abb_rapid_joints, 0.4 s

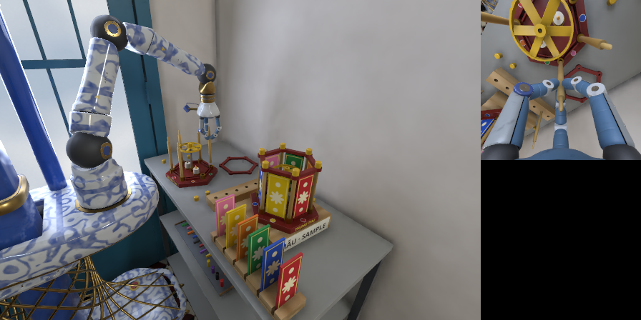R joints -45 24 -44 102 18 62 -23, 490 82 181, 0 0 -100, 95 31 0, 6, tips 0 -11 145, 10 5 145, -10 5 145. Torso joints 478. Base. Camera 55 -745 542, 52 72 -46, 81 -58 2
MoveAbsJ [-45.3,23.8,-43.6,102.1,18.5,61.6,-22.9], vmax, fine, tool0;
g_MoveTo 5.9;
Set_thumb [0.0,-11.2,145.1];
Set_index [9.5,5.2,145.0];
Set_middle [-9.5,5.1,145.1];
Set_torso [478.2];
Set_base [0.0,0.0,0.0];

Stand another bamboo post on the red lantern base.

MoveAbsJ [-44.6,24.3,-43.2,102.4,19.0,60.9,-23.6], vmax, fine, tool0;
g_MoveTo 0.0;
Set_thumb [0.0,2.5,137.4];
Set_index [-7.4,-4.7,134.1];
Set_middle [7.5,-4.9,134.1];
Set_base [0.0,0.1,0.0];
